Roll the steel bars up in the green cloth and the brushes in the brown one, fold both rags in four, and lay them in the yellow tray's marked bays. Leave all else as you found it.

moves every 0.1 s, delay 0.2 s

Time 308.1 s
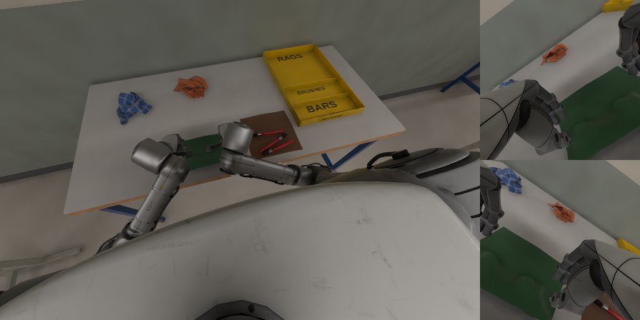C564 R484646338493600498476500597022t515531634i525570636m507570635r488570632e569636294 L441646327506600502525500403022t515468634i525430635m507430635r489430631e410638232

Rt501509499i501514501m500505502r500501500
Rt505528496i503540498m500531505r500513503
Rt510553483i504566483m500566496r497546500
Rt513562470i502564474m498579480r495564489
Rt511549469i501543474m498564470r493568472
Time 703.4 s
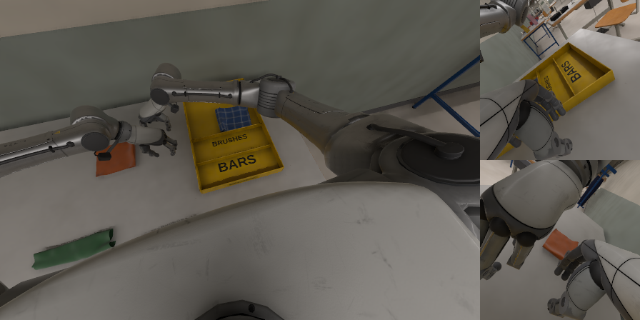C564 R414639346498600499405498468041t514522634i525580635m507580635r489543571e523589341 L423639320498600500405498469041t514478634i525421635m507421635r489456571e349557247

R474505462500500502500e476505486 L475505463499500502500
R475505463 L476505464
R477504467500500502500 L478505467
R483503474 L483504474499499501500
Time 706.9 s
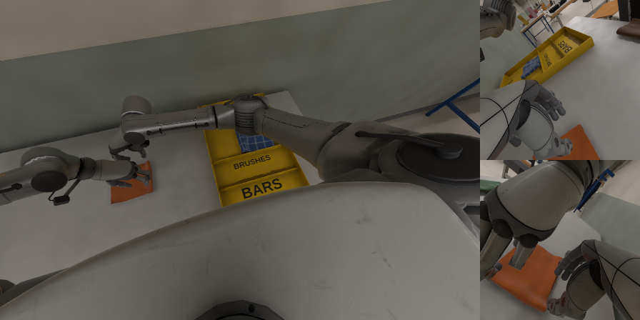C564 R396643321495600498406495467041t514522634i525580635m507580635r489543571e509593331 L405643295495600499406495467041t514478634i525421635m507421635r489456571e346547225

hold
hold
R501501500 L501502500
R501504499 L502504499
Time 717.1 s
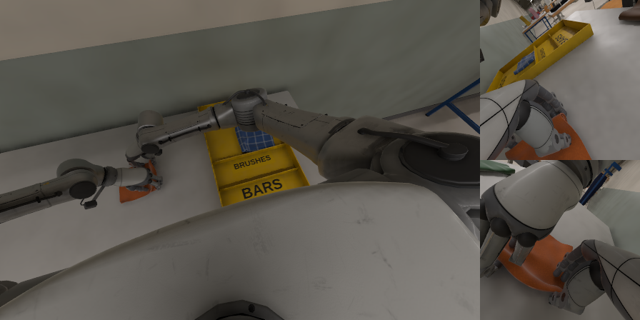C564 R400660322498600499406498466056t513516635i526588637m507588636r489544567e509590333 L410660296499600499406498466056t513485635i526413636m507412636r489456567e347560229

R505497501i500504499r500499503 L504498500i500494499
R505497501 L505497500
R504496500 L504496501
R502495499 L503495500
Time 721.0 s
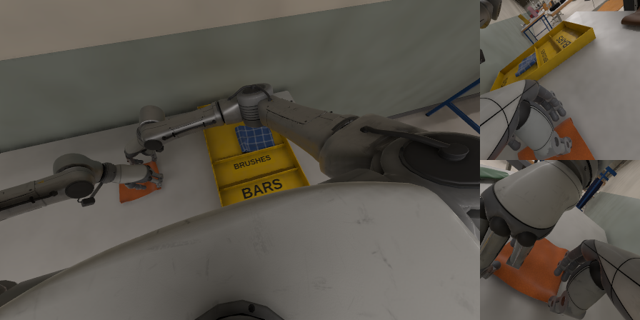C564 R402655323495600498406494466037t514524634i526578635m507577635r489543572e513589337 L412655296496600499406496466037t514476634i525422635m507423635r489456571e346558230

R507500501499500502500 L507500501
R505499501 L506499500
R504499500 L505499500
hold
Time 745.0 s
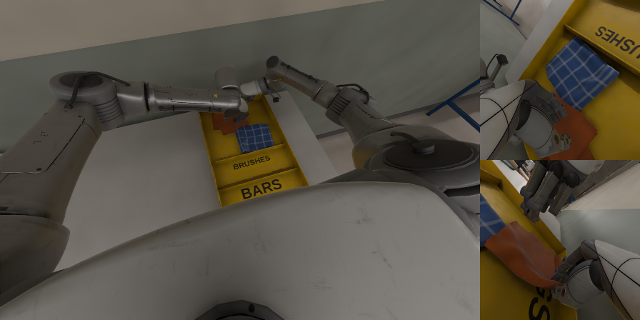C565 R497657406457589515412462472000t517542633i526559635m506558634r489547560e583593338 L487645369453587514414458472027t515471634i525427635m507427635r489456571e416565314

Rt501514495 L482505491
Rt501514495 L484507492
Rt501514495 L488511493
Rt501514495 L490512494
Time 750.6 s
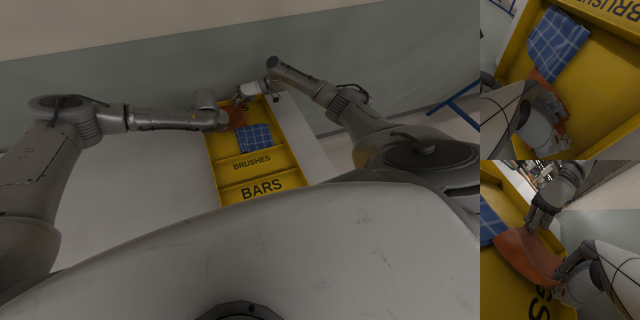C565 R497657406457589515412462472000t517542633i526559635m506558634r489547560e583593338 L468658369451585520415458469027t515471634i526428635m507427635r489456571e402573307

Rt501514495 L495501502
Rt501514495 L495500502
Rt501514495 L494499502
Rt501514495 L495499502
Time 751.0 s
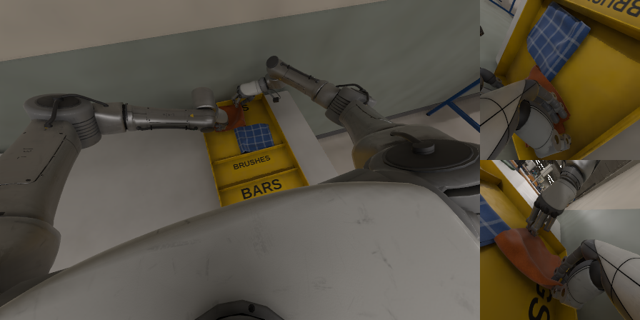C565 R497657406457589515412462472000t517542633i526559635m506558634r489547560e583593338 L466658370451585521415458469027t515471634i526427635m507427635r489456571e402572307

Rt501514495 L496499502i500497501
Rt501514495 L497499501e502497502
Rt501514495 L498499501e502497502
Rt501514495 Li500499500
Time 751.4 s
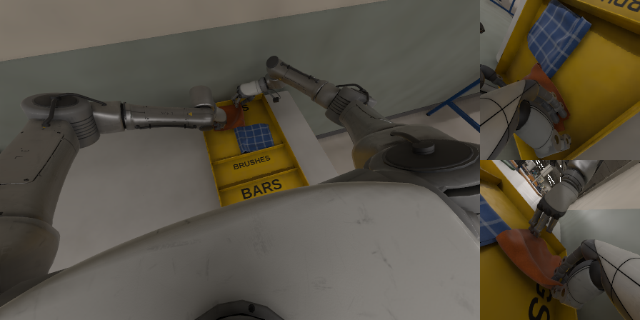C565 R497657406457589515412462472000t517542633i526559635m506558634r489547560e583593338 L465658371451585520415458469028t515471634i526426636m507427635r489456571e401571307

Rt501514495
Rt501514495
Rt501514495 Li500499500
Rt501514495 L499499498i501500500
Rt501514495 L499496498i500501500
Rt501514495 L499493499
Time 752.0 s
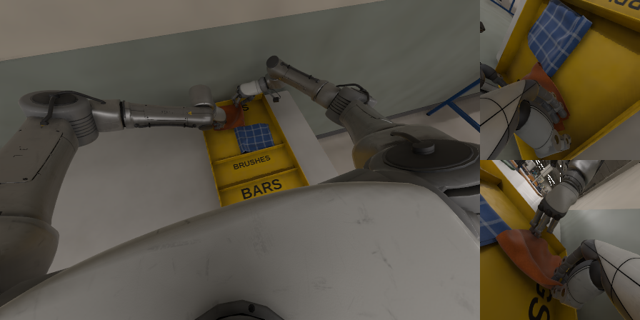C565 R497657406457589515412462472000t517542633i526559635m506558634r489547560e583593338 L465657371451585521415458469028t515471634i526426636m507427635r489456571e401571307

Rt501514495 L500488498
Rt501514495 L499484496
Rt501514495 L497482494499500500500
Rt501514495 L495482491498500499500
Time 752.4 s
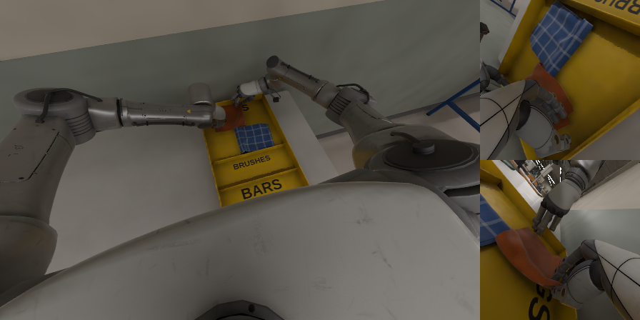C565 R497657406457589515412462472000t517542633i526559635m506558634r489547560e583593338 L465653371451585521415458469028t515471634i526427636m507427635r489456571e400568307

Rt501514495 L494482489497500499500
Rt501514495 L492483487497500499500
Rt501514495 L491484487497500499500
Rt501514495 L491484486496500499500
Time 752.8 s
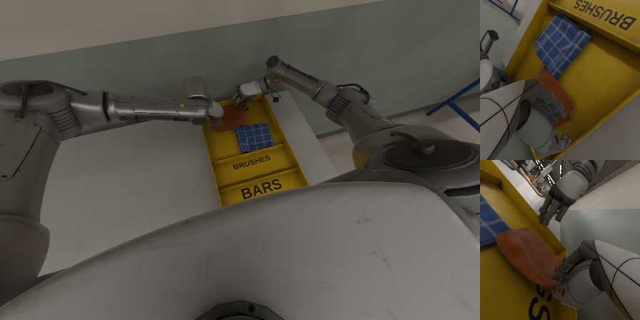C565 R497657406457589515412462472000t517542633i526559635m506558634r489547560e583593338 L462646367452586518414458471028t515471634i526427636m507427635r489456571e395563306

Rt501514495 L491483486496500499500
Rt501514495 L491483486496500499500
Rt501514495 L491484486496499499500
Rt501514495 L492485486496499500500
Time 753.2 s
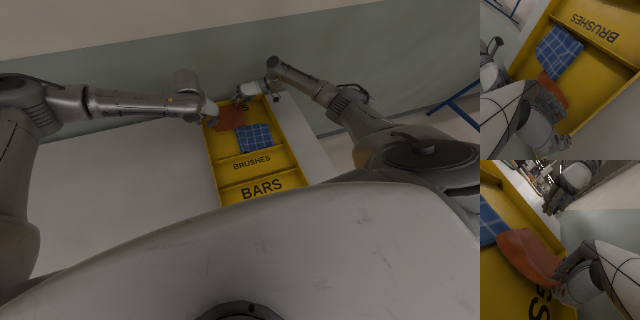C565 R497657406457589515412462472000t517542633i526559635m506558634r489547560e583593338 L459640361453587514413458473028t515471634i526427636m507427635r489456571e390558304

Rt501514495 L492485487497500500500e491485496
Rt501514495 L493485488497500499500
Rt501514495 L493488490497500499500
Rt501514495 L495492493
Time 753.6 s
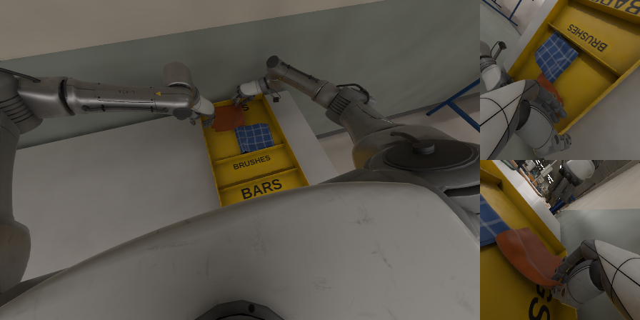C565 R497657406457589515412462472000t517542633i526559635m506558634r489547560e583593338 L456633356454588510413458474028t515471634i526427636m507427635r489456571e385552302

Rt501514495 L497495496499500500500
Rt501514495
Rt501514495
Rt501514495
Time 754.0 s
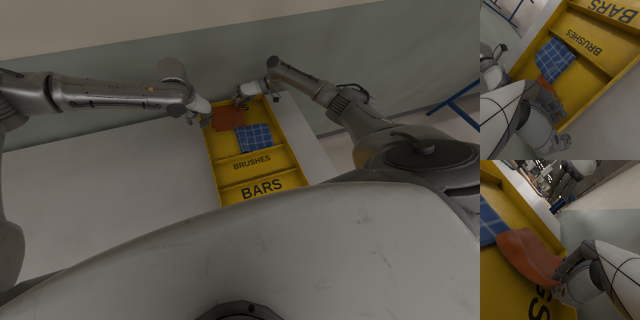C565 R497657406457589515412462472000t517542633i526559635m506558634r489547560e583593338 L455631354455589508413458475028t515471634i526427636m507427635r489456571e384550301

Rt501514495 L500499498
Rt501514495 Li500503499m500501500
Rt501514495 L500501500t500497501i500506500m500504501
Rt501514495 L501502503
Rt501514495 L502505506501500500500t501496500i500505500m500505500
Rt501514495 L504506509502500501500t501495500m500505500
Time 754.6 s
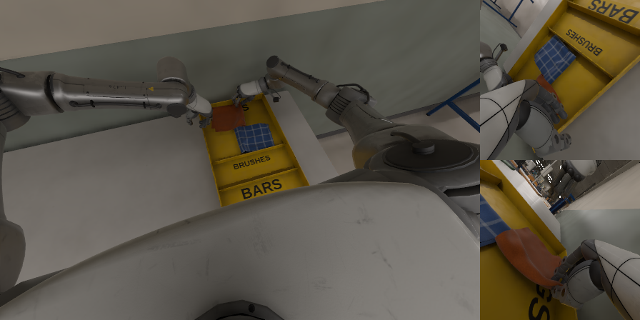C565 R497657406457589515412462472000t517542633i526559635m506558634r489547560e583593338 L455632355454589508413458475022t515469634i526432636m507430636r489456571e385551302

Rt501514495 L504508510503500501500t500495499i500503499m500503499
Rt501514495 L505508511503500500500t500500501i500501500m500501500
Rt501514495 L504509512503500500500t500501500m500501500
Rt501514495 L505509512503500501500t500495499i499502500m500503499r500500499
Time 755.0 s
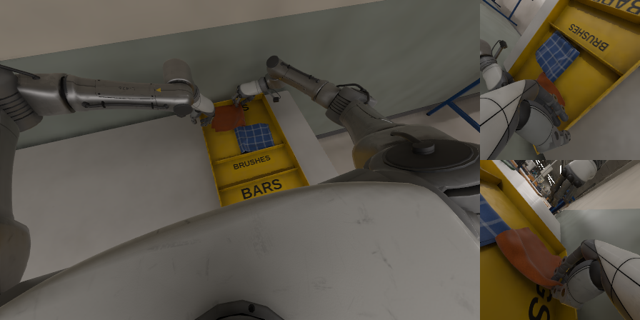C565 R497657406457589515412462472000t517542633i526559635m506558634r489547560e583593338 L457635360454588511413457474014t516465634i526435635m507434635r489456571e388553304

Rt501514495 L505509511503500501500t500498500i500500501m500501500r500500501
Rt501514495 L505509511503500501500t500499500i500499500r500500501
Rt501514495 L504509512503500500500r500500501
Rt501514495 L504509512503500500500m500499500
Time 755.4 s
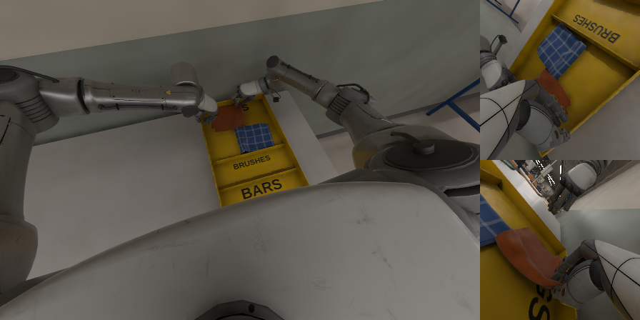C565 R497657406457589515412462472000t517543633i526559635m506558634r489547560e583593338 L459639365452587514414457472012t516463634i525435636m507436635r489457572e392557306

Rt501514495 L504509511503500501500r500500499
Rt501514495 L504510511503500501500
Rt501514495 L504511509503501500500i500501500
Rt501514495 L503512507503501500500
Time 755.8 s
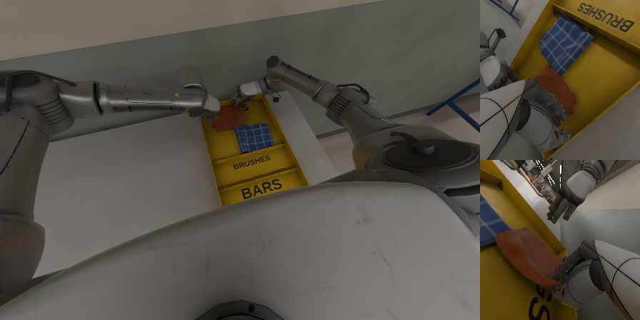C565 R497657406457589515412462472000t517543633i526559635m506558634r489547560e583593338 L461644371451586516415457471013t516464634i525434635m507435635r489456571e397561308

Rt501514495 L502514505503500501500
Rt501514495 L502515503
Rt501514495 L501516502502500500500
Rt501514495 L501516502
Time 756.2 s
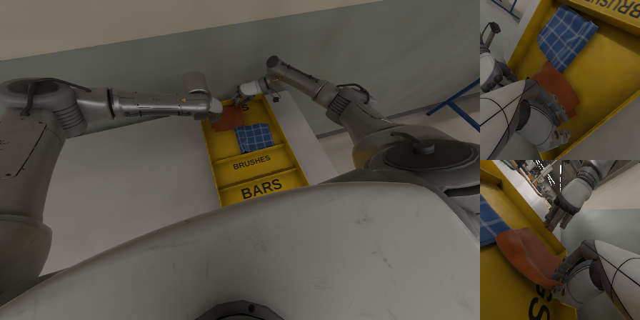C565 R497657406457589515412462472000t517543633i526559635m506558634r489547560e583593338 L462650374451585519415457469013t516464634i525435635m507435635r489457571e400565308

Rt501514495 L500515501502500500500
Rt501514495 L500514499
Rt501514495 L500511498e505506500
Rt501514495 L500507499
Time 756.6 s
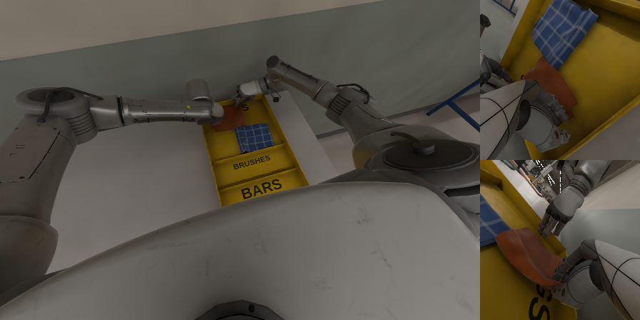C565 R497657406457589515412462472000t517543633i526559635m506558634r489547560e583593338 L462657375451585520415458469013t516464634i525435635m507435635r489457571e402571308

Rt501514495
Rt501514495 Li500499500
Rt501514495
Rt501514495
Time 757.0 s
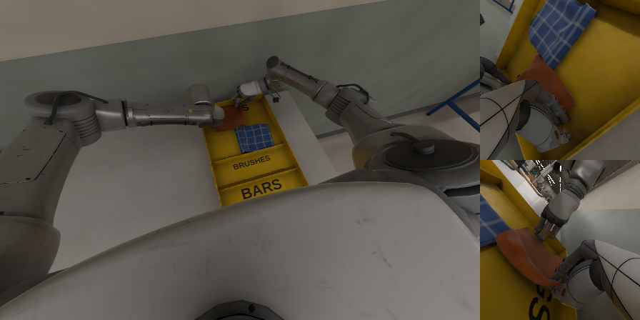C565 R497657406457589515412462472000t517543633i526559635m506558634r489547560e583593338 L463659375451584521415458469012t516464634i525436635m507435635r489457571e403571308

Rt501514495 Li501498501
Rt501514495 L499500498i501497501
Rt501514495 L500500497
Rt501514495 L501500496
Rt501514495 L501500495
Rt501514495 L502500495i501496501
Rt501514495 L502500494
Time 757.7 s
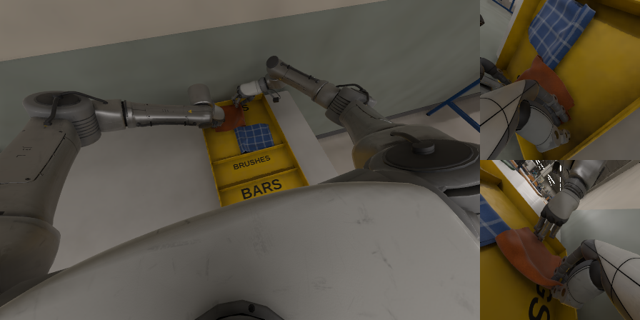C565 R497657406457589515412462472000t517543633i526559635m506558634r489547560e583593338 L463659375451584521415458469012t516464634i526436635m507435635r489457571e402572308

Rt501514495 L503500494
Rt501514495 L503501494
Rt501514495 L503501494i500496501
Rt501514495 L503500494
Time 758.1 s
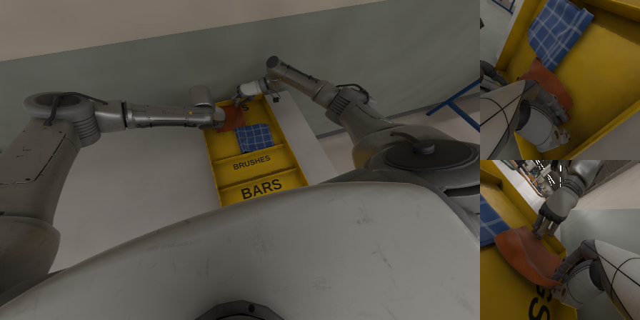C565 R497657406457589515412462472000t517543633i526559635m506558634r489547560e583593338 L464659373451584521415458469012t516464634i526436635m507435635r489457571e402572307

Rt501514495 L502500494i501495502
Rt501514495 L503500494
Rt501514495 L503501494
Rt501514495 L503501494i501495501
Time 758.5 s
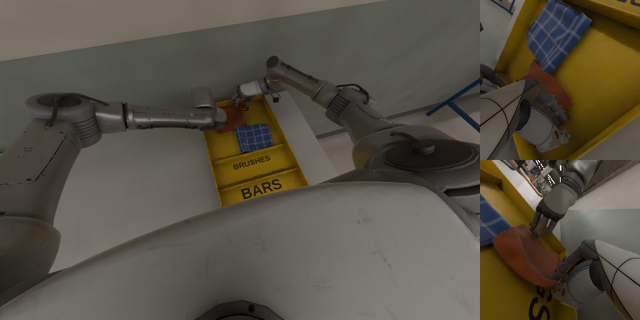C565 R497657406457589515412462472000t517543633i526559635m506558634r489547560e583593338 L466659371451584521415458469012t516464634i525436635m507435635r489457571e402572307

Rt501514495 L502501495
Rt501514495 L501501496
Rt501514495
Rt501514495 Li501494501
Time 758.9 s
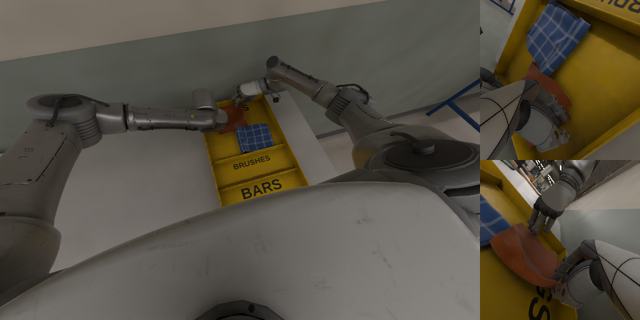C565 R497657406457589515412462472000t517543633i526559635m506558634r489547560e583593338 L467659370451584521415458469012t516464634i525436635m507435635r489457571e402573307

Rt501514495
Rt501514495
Rt501514495 L499500498
Rt501514495 L499498498i502494502
Rt501514495 L499496498
Rt501514495 L499493498
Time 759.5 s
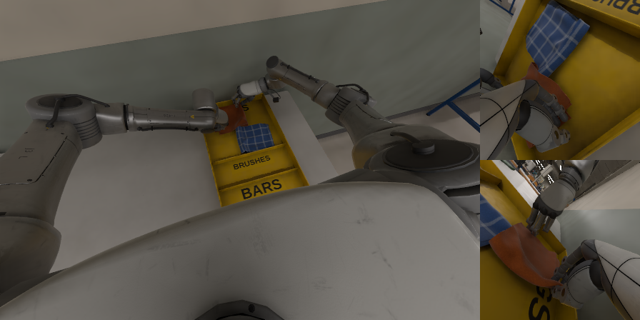C565 R497657406457589515412462472000t517543633i526559635m506558634r489547560e583593338 L467659370451585521415458469013t516464634i526434635m507435635r489457571e402573307

Rt501514495 L500491498
Rt501514495 L503491497i499501500
Rt501514495 L506494496i499504499
Rt501514495 L508497495i499505499
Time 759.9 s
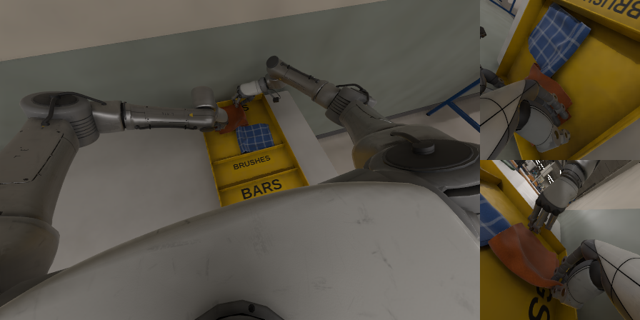C565 R497657406457589515412462472000t517543633i526559635m506558634r489547560e583593338 L467656369451584521415458469015t516464634i527430637m507435635r489457571e402571307

Rt501514495 L508498494
Rt501514495 L508498494
Rt501514495 L509499494
Rt501514495 L508500494
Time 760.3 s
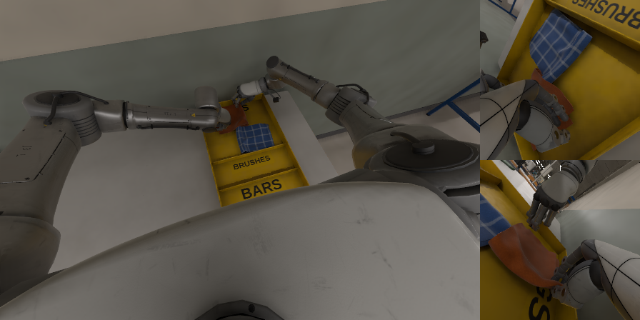C565 R497657406457589515412462472000t517543633i526559635m506558634r489547560e583593338 L471655367451584521415458469013t516464634i526435636m507435635r489457571e403571308

Rt501514495 L506502495
Rt501514495 L503505496
Rt501514495 L501508497
Rt501514495 L500508498
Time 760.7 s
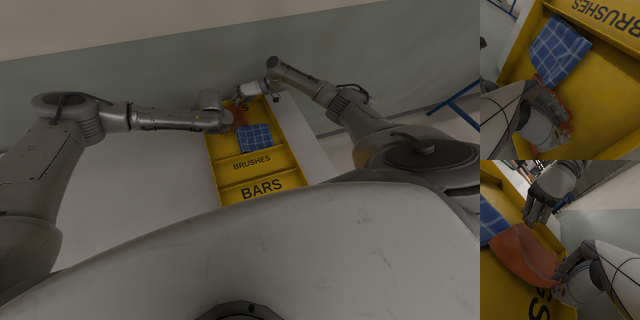C565 R497657406457589515412462472000t517543633i526559635m506558634r489547560e583593338 L474656366451584521415458469013t516464634i526435636m507435635r489457571e405573308

Rt501514495 L500506499
Rt501514495 L500503499
Rt501514495 Li500499500
Rt501514495
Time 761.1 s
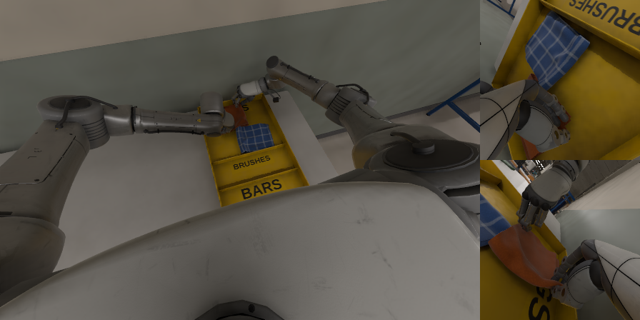C565 R497657406457589515412462472000t517543633i526559635m506558634r489547560e583593338 L474659366451584521415458469012t516464634i526437635m507435635r489457571e406575308

Rt501514495 Li500497500
Rt501514495
Rt501514495 L498500499
Rt501514495 Li501496501
Rt501514495 L496500500
Rt501514495 L495500500i501496502
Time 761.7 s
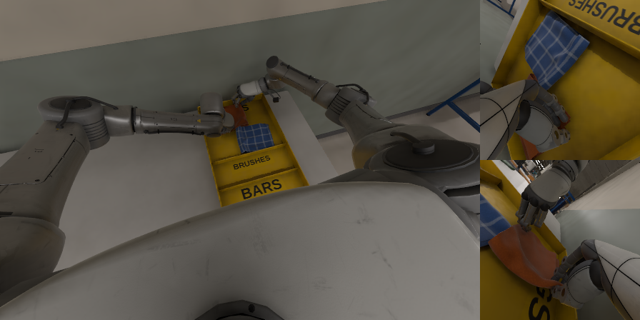C565 R497657406457589515412462472000t517543633i526559635m506558634r489547560e583593338 L474659366451585521415458469012t516464634i525436634m507435635r489457571e405575308

Rt501514495 L494500501
Rt501514495 L494500501
Rt501514495 L493500501
Rt501514495 L493500500i501495501
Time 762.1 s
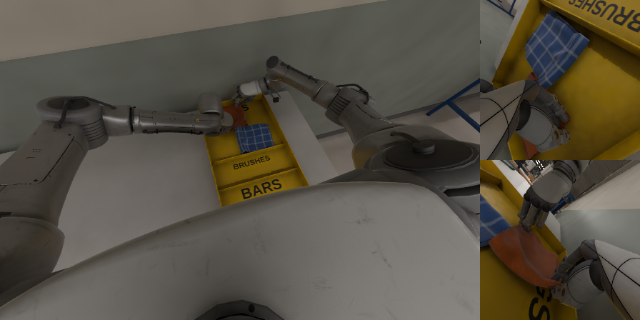C565 R497657406457589515412462472000t517543633i526559635m506558634r489547560e583593338 L472659366451585521415458469012t516464634i525436635m507435635r489457571e404574308

Rt501514495 L493501500
Rt501514495 L494501500
Rt501514495 L494501500
Rt501514495 L494501501
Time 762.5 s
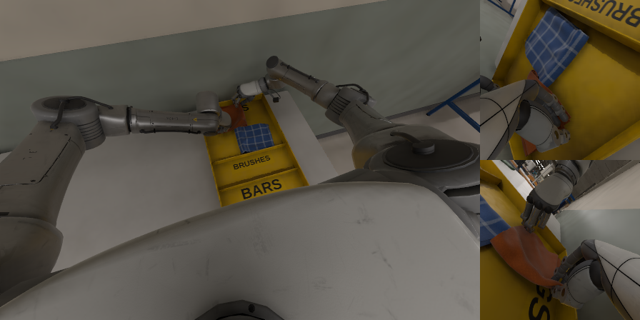C565 R497657406457589515412462472000t517543633i526559635m506558634r489547560e583593338 L470659367451585521415458469013t516464634i526435635m507435635r489457571e403574307

Rt501514495 L495501500
Rt501514495 L496501500
Rt501514495 L497501499i501495502
Rt501514495
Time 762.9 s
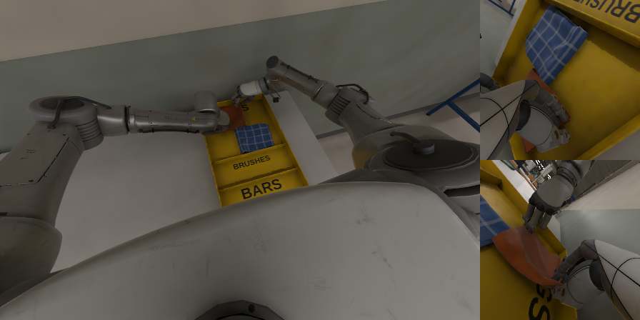C565 R497657406457589515412462472000t517543633i526559635m506558634r489547560e583593338 L469659368451585521415458469013t516464634i526435635m507435635r489457571e402574307

Rt501514495
Rt501514495 L498501499
Rt501514495
R501499499t500508497i499497498m500498499r500499502
R502498499t499495500i500507500m501508501r500497507
R503498499t497486501i500514500m501515501r500499508
R503498499t497483501i500515500m501516501r500498509 Li501495501
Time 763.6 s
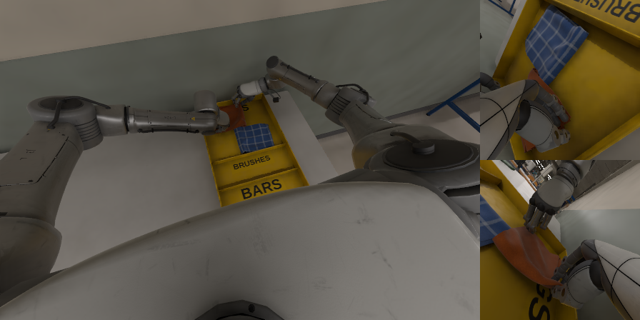C565 R498657406457589515412462472000t517543633i526560635m506558634r489546561e583593338 L469659368451585521415458469013t516464634i526435636m507435635r489457571e402574307

R503499499
R503499499t499495500i500503500m500504500
R503499499
R503498499
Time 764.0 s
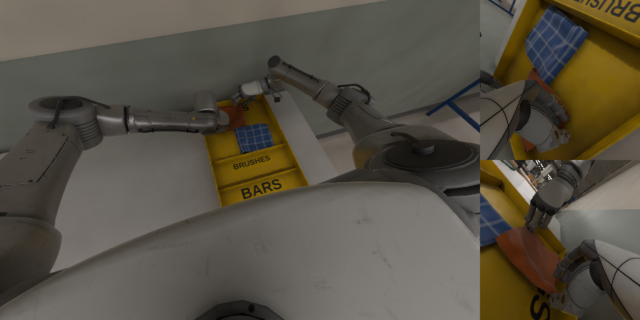C565 R499657406457589515412462472032t515527634i526575635m507575635r489544571e584593338 L468659368451585521415458469013t516464634i526435635m507435635r489457571e402574307

R503498499
R503499499
R503499499
R503498500
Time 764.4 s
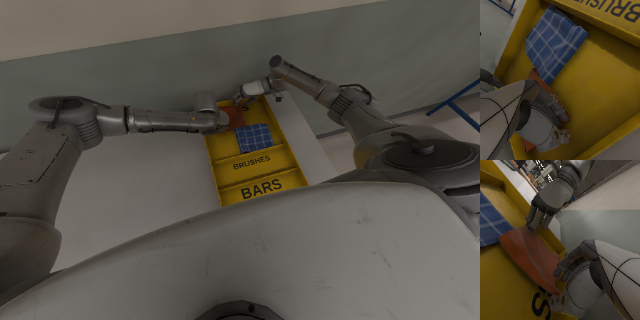C565 R501657406457589515412462472032t515527634i526574635m507575635r489544571e584593337 L468659368451585521415458469013t516464634i526435635m507435635r489457571e402574307

hold
R500499499
hold
hold
